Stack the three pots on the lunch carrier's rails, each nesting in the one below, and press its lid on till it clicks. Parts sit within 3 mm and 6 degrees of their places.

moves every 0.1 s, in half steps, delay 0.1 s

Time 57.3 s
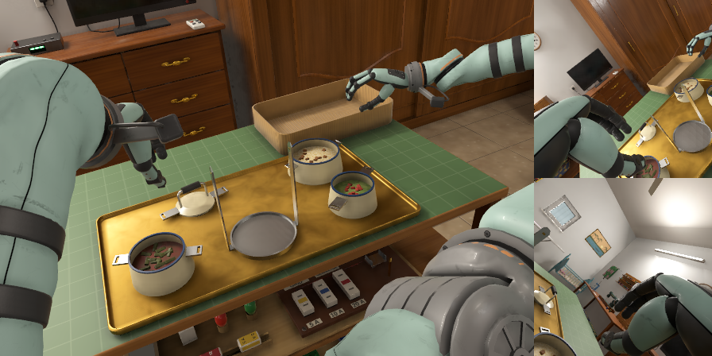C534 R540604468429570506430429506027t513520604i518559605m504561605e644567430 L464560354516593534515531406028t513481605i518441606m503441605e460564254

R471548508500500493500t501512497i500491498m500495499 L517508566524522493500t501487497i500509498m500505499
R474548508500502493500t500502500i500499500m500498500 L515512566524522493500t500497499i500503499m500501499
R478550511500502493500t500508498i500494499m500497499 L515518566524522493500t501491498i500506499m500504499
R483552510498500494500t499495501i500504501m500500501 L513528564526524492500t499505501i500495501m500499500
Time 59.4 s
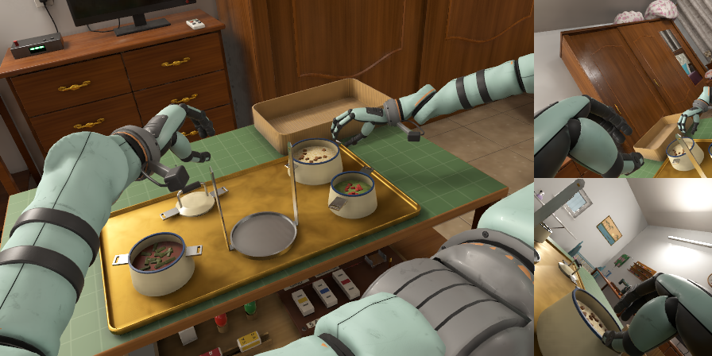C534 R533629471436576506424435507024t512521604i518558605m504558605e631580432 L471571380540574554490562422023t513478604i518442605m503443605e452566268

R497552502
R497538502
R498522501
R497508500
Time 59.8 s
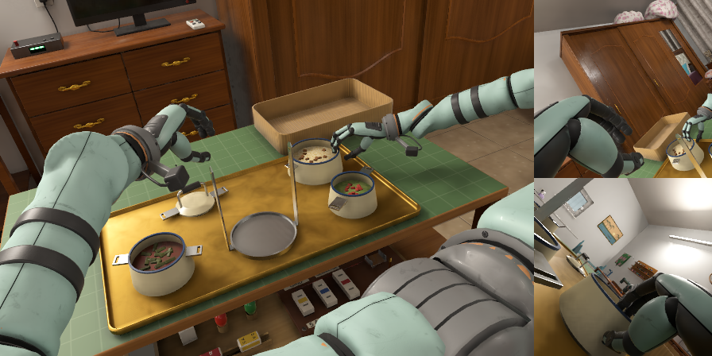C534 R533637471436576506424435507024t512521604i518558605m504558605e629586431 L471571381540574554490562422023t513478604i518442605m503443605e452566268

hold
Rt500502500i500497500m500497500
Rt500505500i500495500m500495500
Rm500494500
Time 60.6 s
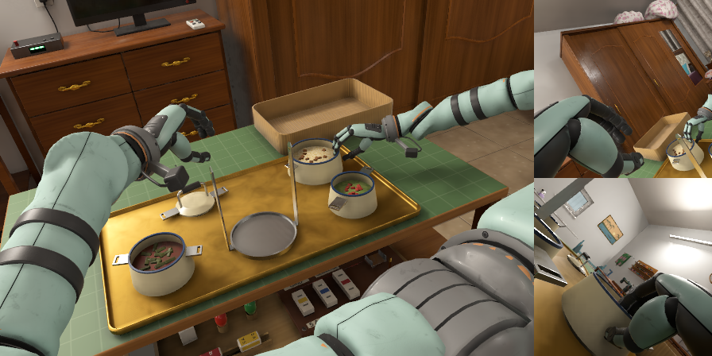C534 R532637471436576506424435507012t512527604i518554605m504550606e629586431 L470571380540574554490562422023t513478604i518442605m503443605e452566268

Rt500504500 L497500502
Rt500506500m500501499
hold
Rt500505500
Rt501504498i500496499m500497499
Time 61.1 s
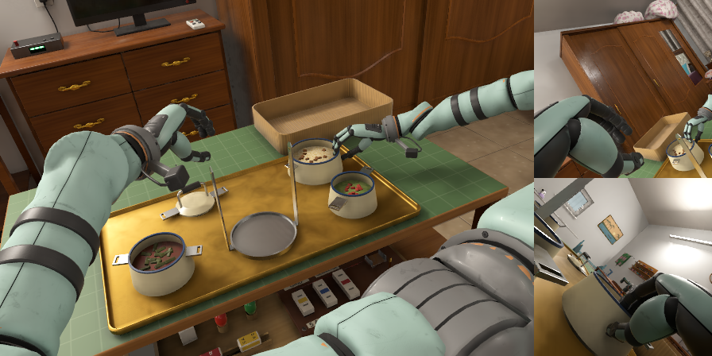C534 R533637471436576506424436507009t512532605i518555606m504551606e629586431 L471571381540574554490562422023t513478604i518442605m503443605e452566268

Rt501511495i500491497m500494497
Rt502518491i499486495m500492496
R497498500m500492496
R498484494
R498468487
R494452482i500490497
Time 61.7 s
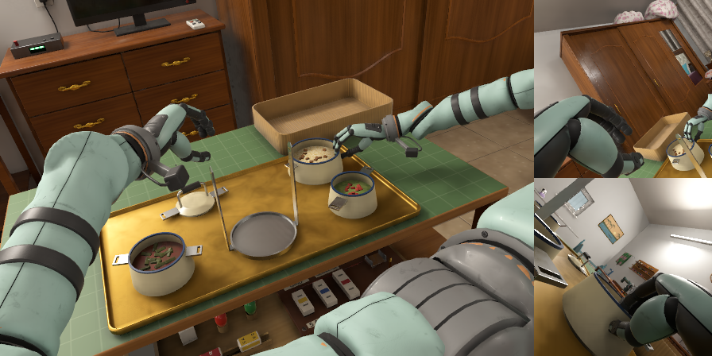C534 R533636470436577506423436507003t512534603i517551604m503549605e631584431 L471571381540574554490562422023t513478604i518442605m503443605e452566268

R494436477
R493424476
R489418474500504503500
R482408471500508503500
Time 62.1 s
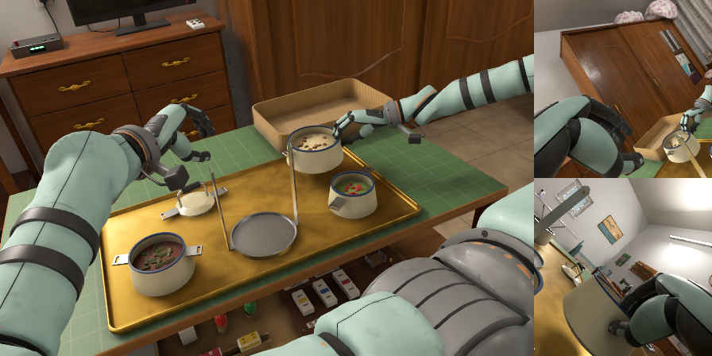C534 R532622465437577507423436508003t512534603i517551605m503549605e636574432 L471571381540574554490562422023t513478604i518442605m503443605e452566268

R476400470500510500500
R471398469500512500500
R466400465500512503500
R459402460501512504500
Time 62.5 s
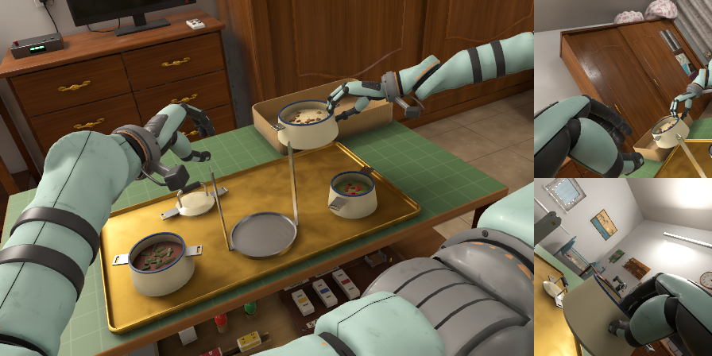C534 R527600458438577512424437515003t512534603i517551605m503549605e638564432 L471571381540574554490562422023t513478604i518442605m503443605e452566268

R455410451501512504500
R452422439500512503500
R451434427501510502500
R450448415501510502500
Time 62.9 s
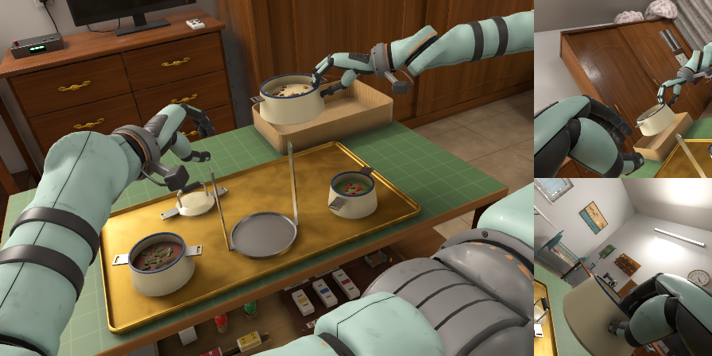C534 R517582446439577518426436522003t512534603i517551605m503549605e631561432 L471571381540574554490562422023t513478604i518442605m503443605e452566268

R450464408501508504500
R452480409
R456494414
R462506422501500502500
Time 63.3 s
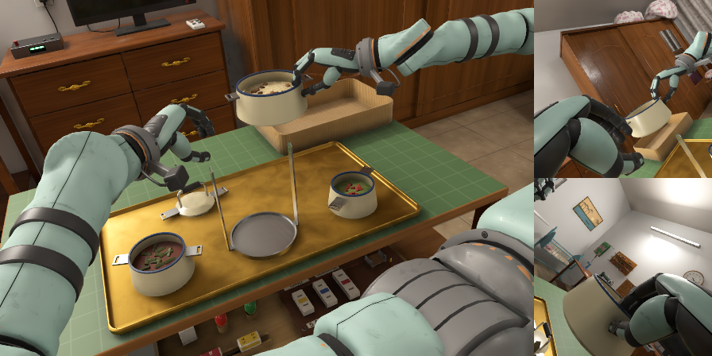C534 R507576426439576521428436525003t512534603i517551605m503549605e618564433 L470571381540574554490562422023t513478604i518442605m503443605e452566268

R467514433
R472518446
R477520460e471514494
R483520473
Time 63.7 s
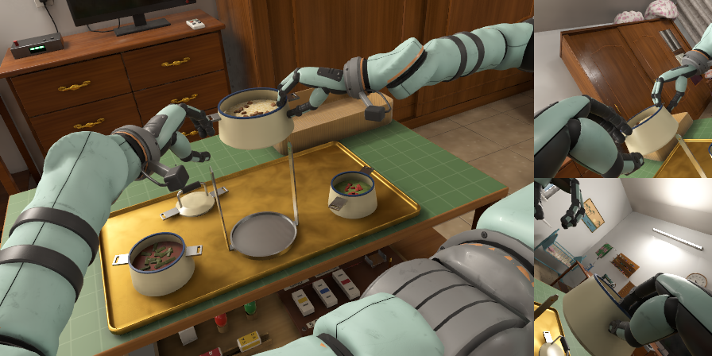C534 R500579413439576521428436525003t512534603i517551605m503549605e608568431 L470571381540574554490562422023t513478604i518442605m503443605e452566268

R490518483
R494510492
hold
hold
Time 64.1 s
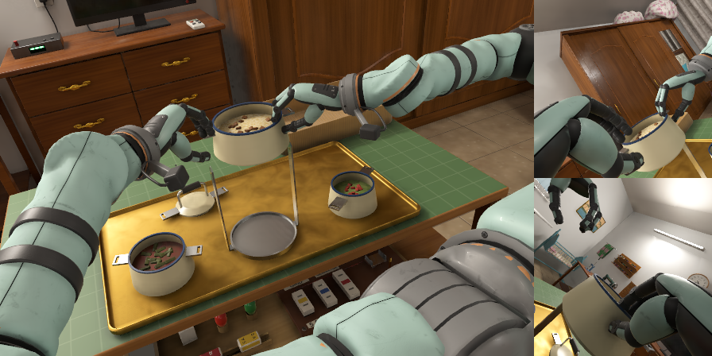C534 R499583409439576521428436525003t512534603i517551605m503549605e606570431 L471571381540574554490562422023t513478604i518442605m503443605e452566268

hold
R497498500
R496498501
R493500500
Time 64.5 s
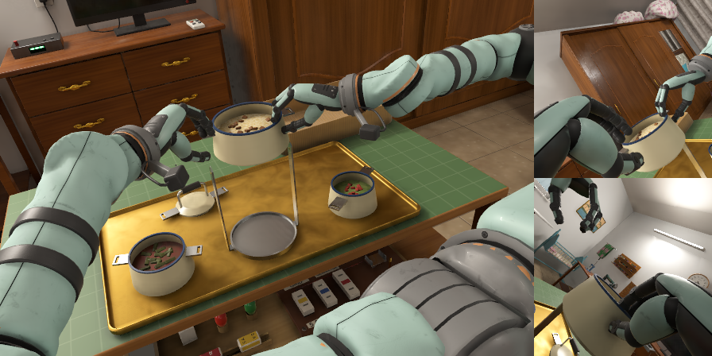C534 R499583409439576521428436525003t512534603i517551605m503549605e605570431 L471571381540574554490562422023t513478604i518442605m503443605e452566268

hold
Rt502515494
hold
hold
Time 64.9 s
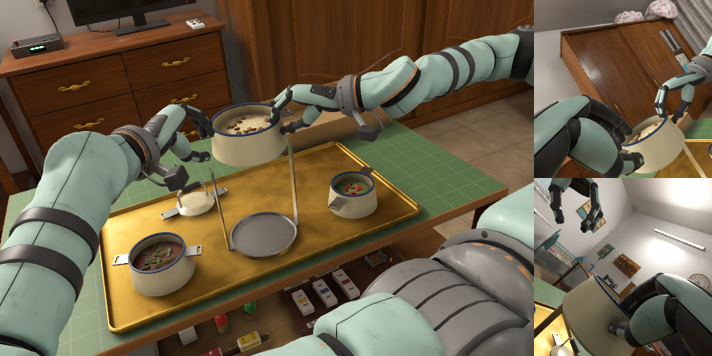C534 R498583409439576521428436525003t512534603i517551605m503549605e605570431 L471571381540574554490562422023t513478604i518442605m503443605e452566268

L502500523500502500500e492490523
Rt502514495 L508500546502504499500e484490546
R497498502 L510502559502504499500e477506558
Rt501513495i500491497e508502501 L512506562502504499500e479518567
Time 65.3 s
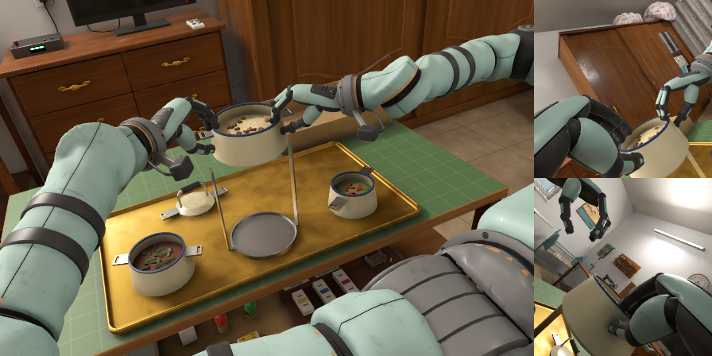C534 R498583409439576521428436525003t512534604i517551605m503549605e605570431 L473571389542574553489562423023t512479604i518442605m503443605e449567277

Ri500492497 L512512562502504499500e483522569
L512522555500504500500
L507538534
L502550516
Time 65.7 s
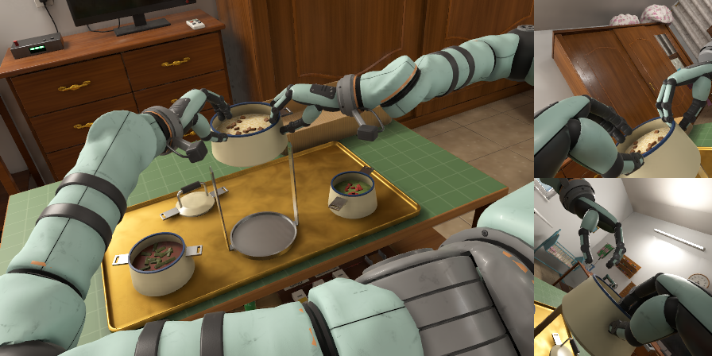C534 R498583409439576521428436525003t512534604i518551605m503549605e605570431 L476576400544574552487562423023t512479604i518442605m503443605e446573289

L499544506
L497532500
L497516500
hold
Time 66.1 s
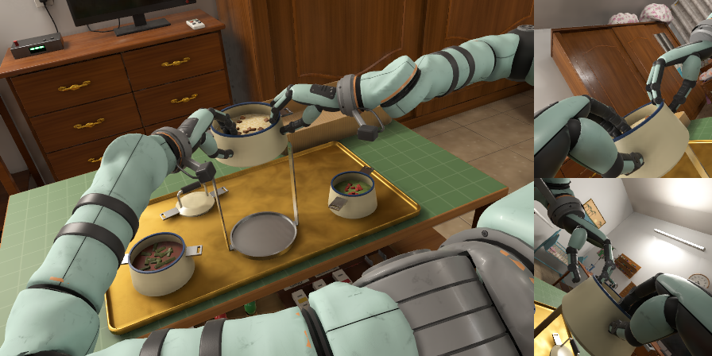C534 R498583409439576521428436525003t512534604i518551605m503549605e605570431 L476583401543573552487563423023t512479604i518442605m503443605e446578289

hold
Lt500498500i500503500m500503500
Lt500496500i500505500m500505500
Lm500505500
Lt500496501i500505500m500505500
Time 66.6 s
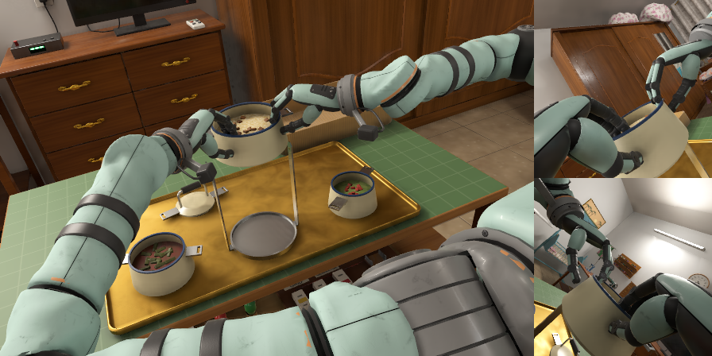C534 R498583409439576521428436525003t512534604i518551605m503549605e605570431 L476583401543573552487563423017t513476604i518446605m503447605e446577289

Li500505500m500505500
Lt500496500i500505500m500506500
Lt500494500i500505500m500506500
Lt500494500i500506500m500506500
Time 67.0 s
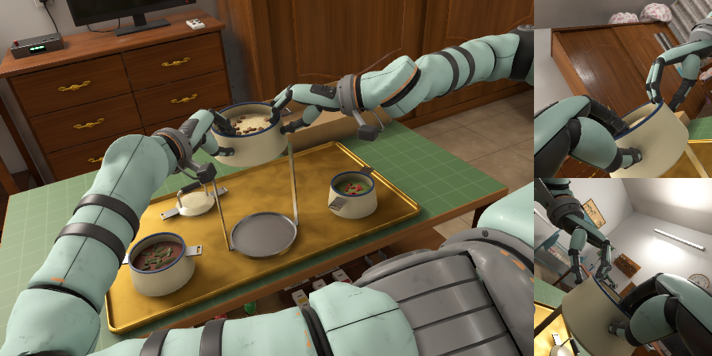C534 R498583409439576521428436525003t512534604i518551605m503549605e605570431 L476583401543573552487563423008t513472605i518451606m503453606e446577289

Lt500498499i500501499m500502499
Lt501492497i500505498m500502498
Rt503512495 Lt501485494i499508496m500503497
Lt502482493i499510496m500505497
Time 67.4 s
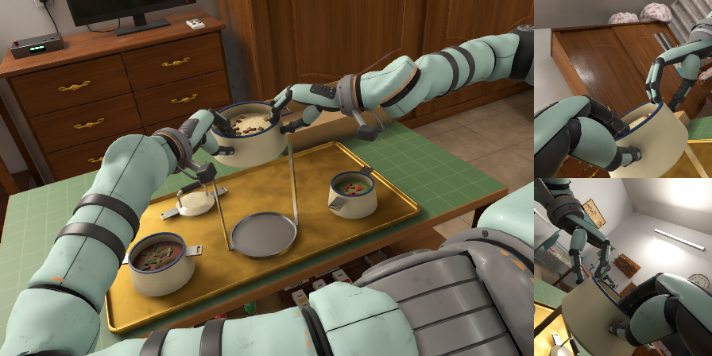C534 R498583409439576521428435525003t511534603i518551604m503549605e605570431 L476583401543574552487562423004t513470604i518453605m503454605e446577289

R497500500 L496502498i499510496m500506497
R499508498498498504500 L498510497498496501500m501507497
R502520499495494503500 L500516493494494502500t501486495
R501530502495492503500 L501526494494494502500
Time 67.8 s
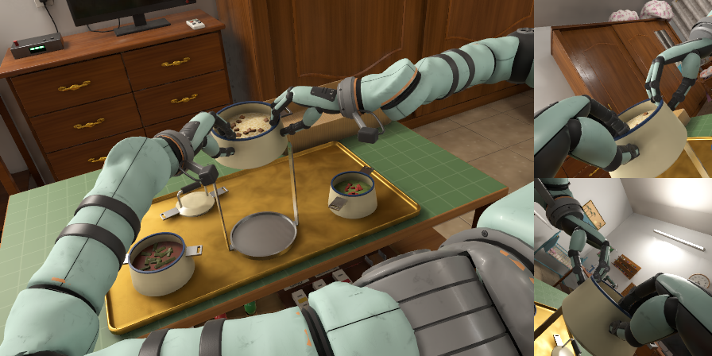C534 R498585409438576518428435525003t511534603i518551604m503549605e606572431 L476585400541575551488560421002t513469604i518454605m504454605e446575288

R500536503495494503500 L499534496497494502500
R500534503 L498532497498496501500
R498526501500500503500 L494524499
R497512500500500503500 L494512499
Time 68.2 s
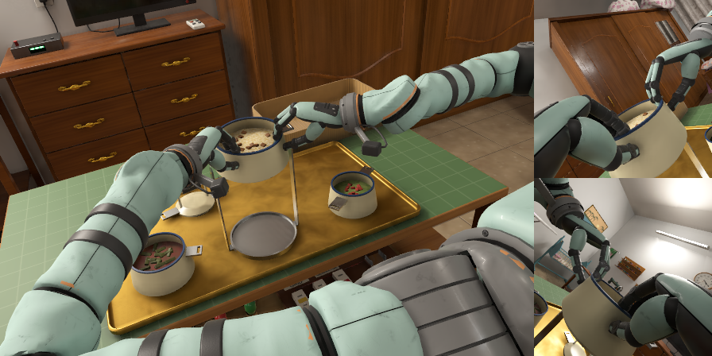C534 R498592409436576515428435524003t512534603i518550604m503549605e608579431 L477592400539577551490558420002t513469604i518454605m504454605e446576287

hold
hold
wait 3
L496498498
hold
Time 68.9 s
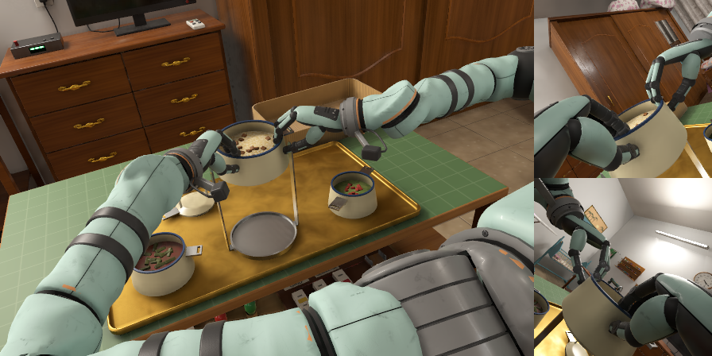C534 R498593409436575515428435524003t512534603i518550604m503549605e608579431 L477592399539577551489558420002t513469604i518454605m504454605e446576287

L494500499
hold
hold
R497506502494502499500 L494506502493502497500
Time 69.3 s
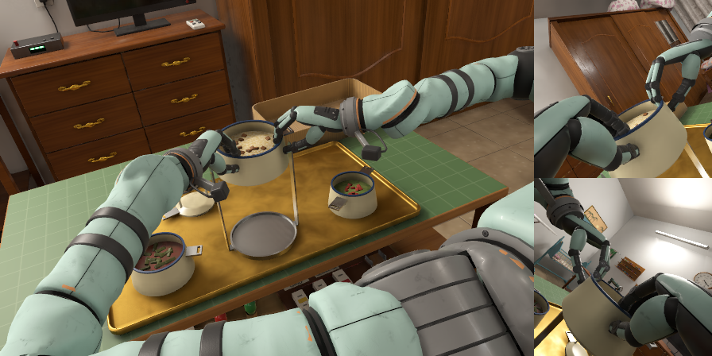C534 R498593409436575515428435524003t512534603i518550604m503549605e608579431 L477592399539577551489558420002t513469604i518454605m504454605e447576287

R498514504488502496500 L495512503489502495500
R500518503489502498500 L495516503490502497500
R498518501494502499500 L496518501493502497500
R498516501497500500500e508504501 L494518499
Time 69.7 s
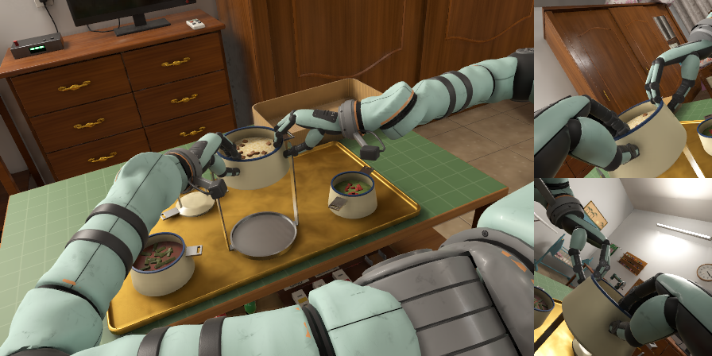C534 R498596409438578510428438530002t512534603i518550604m503549605e608581430 L477595400541580544489553416002t513469604i518454605m504454605e446576289

R498516501t504512496i499493498m501493496 L494518499
R498516501 L494516499
R498518501 L496518501
R498526501 L497528500
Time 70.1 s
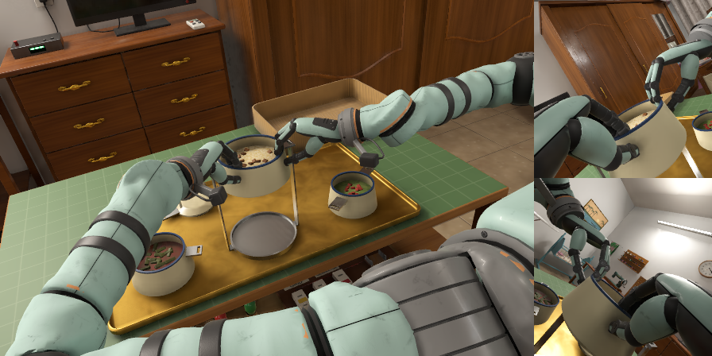C534 R498600409438578510427439530002t512534604i517550604m504549605e608583430 L476599400542580544489552415002t513469604i518454605m504454605e446579289

R498538501 L496538498e502510499
R497550500 L494550499
R497560500 L496560501
R498572501e514550488 L496572501
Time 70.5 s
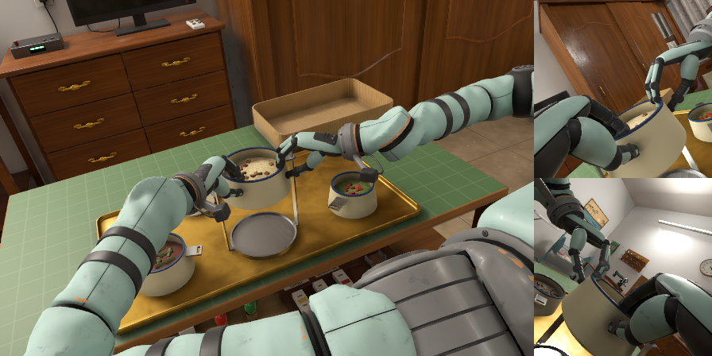C534 R498609409438578510427438530002t512534604i517550604m504549605e609592428 L477609400542580544489552415002t513469604i518454605m504454605e447585290

R498578501 L497578500
R500574500 L496576498
R500566500 L496568498
R498556501 L497556500
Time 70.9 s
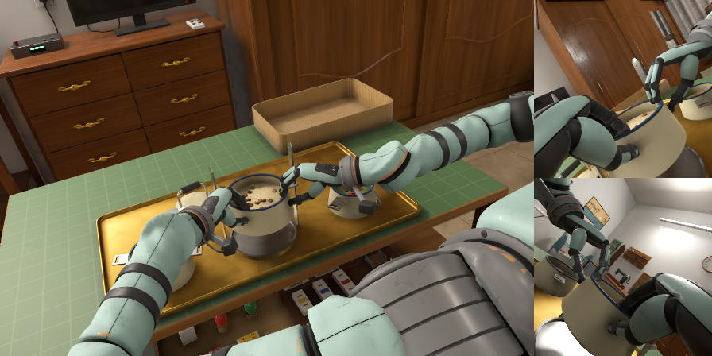C534 R498626409438578510427439530002t513534604i517550604m504549605e610603424 L477625400542580544489552415002t513468604i518454605m504454605e451598290

R498546501 L496546501
R499534498e509518491 L496534501
R498522501e508510497 L496524498
R498510501e508508497 L496510498
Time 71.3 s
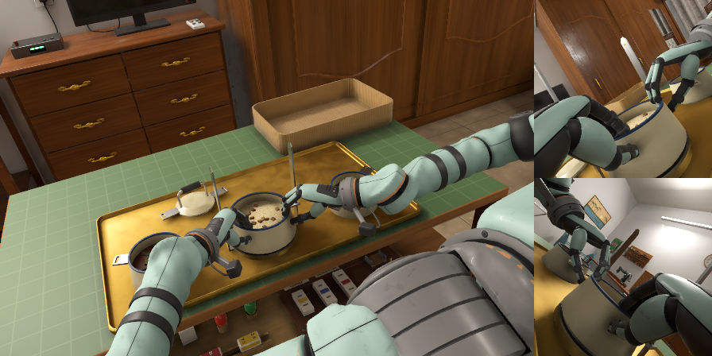C534 R498635409438578510427438530002t513534604i517550604m504549605e611607422 L477634400542580544489552415002t513468604i518454605m504454605e453604290

Re509504499 L496504501m500507496
hold
hold
R497504502499500498500t502509497i500495499m500494497 Lt501490496i500507497m500505497
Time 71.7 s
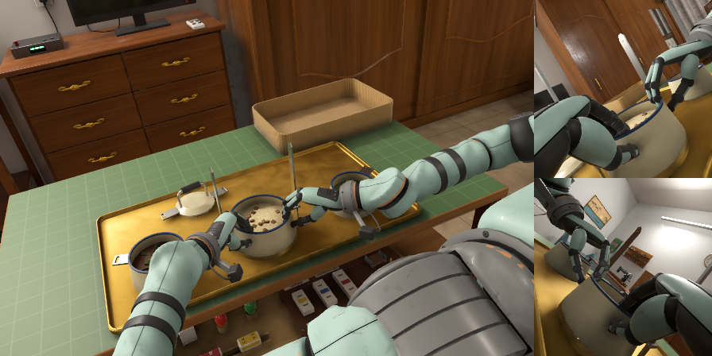C534 R498636409438578510427438530002t513535604i517550604m504549605e611607422 L477635400542580544489552415001t513468604i518454605m504455605e453604290

Rt500503499i500498500m500498499 Lt500497499i500502499m500502499
Rt500499500i500501500m500501500 Lt500501500i500499500m500499500
Rt500498500m500501500 Lt500501500m500499500
Rt500498500i500501499m500502500 Lt500502500i500498500m500498500
Rt500497500i500502500m500502500 Lt500502500i500498500m500498500
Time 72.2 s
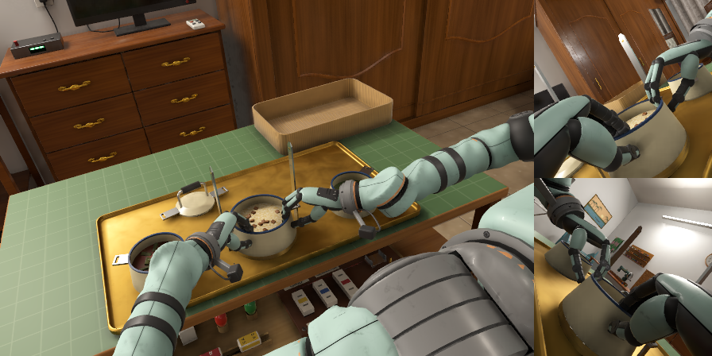C534 R499636409439578509427439530005t513534604i517552605m504551605e611607422 L477635400542580544489552415005t513470604i518452605m504453606e453605290

R497502500t500491500i500506500m500506500 Lt500506500i500494500m500493500
Rt500487501i500508501m500506500 Lt500510500i500491500m500490499
Ri500506501 Lm500492500
Rt500494500i501502500 Lt500504501
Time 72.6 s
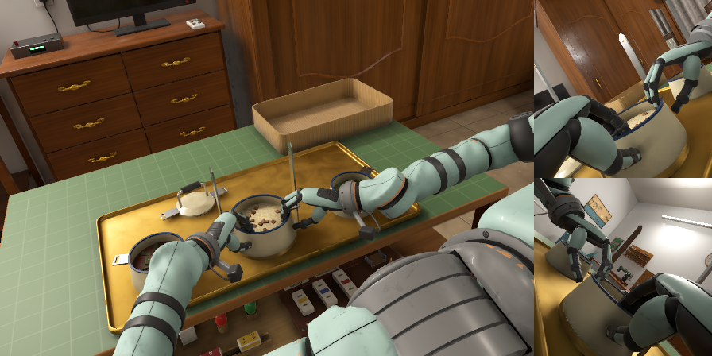C534 R498636409439578509427439530020t512524604i517558605m504556605e611607422 L476635400542579544489552416019t513477604i518446605m504445605e454605290

R498496501t500498500i501498500 L497496500m499498500
R497472502 L497474500
R498450497 L497452495
R505448472504500499500 L499452471504502502500e484448470
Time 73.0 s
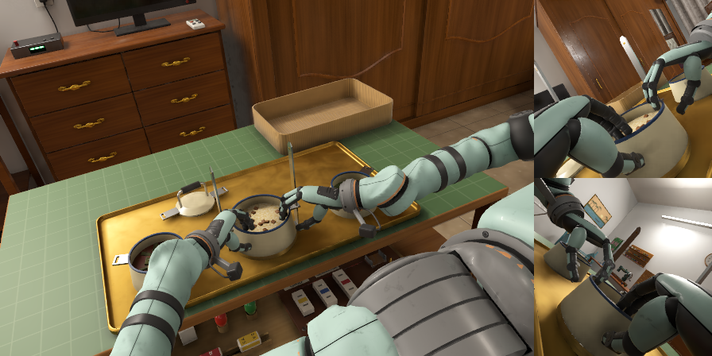C534 R498632409438578509427439530025t512520604i518558605m504558605e611604423 L477631400542579544489552415024t513479605i518443605m503442605e452600289

R510454449509500499500 L497464443506502505500e494458443
R519444437513498498500 L481472425507504507500
R527432437517496496500e498474511 L459480418509508509500
R530422456517496496500e500456517 L436490427510508510500
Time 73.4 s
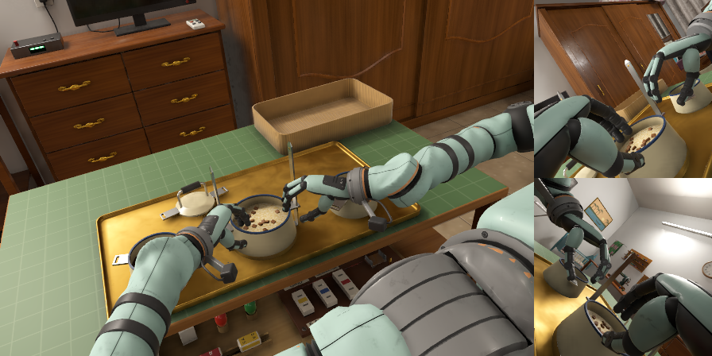C534 R503620398439578515426438525024t512520604i518557605m504558605e609601425 L474623387538579547485556418024t513479605i518443605m503442605e453596274

R533416477518496497500e506444523 L418498443513508511500e529532458
R533412499518496497500e517432527 L405504462511508512500e524546485
R530408515518496494500e524420527 L398508477510506510500e519554513
R527408528518496494500e532410524 L395512491510506510500e512554538
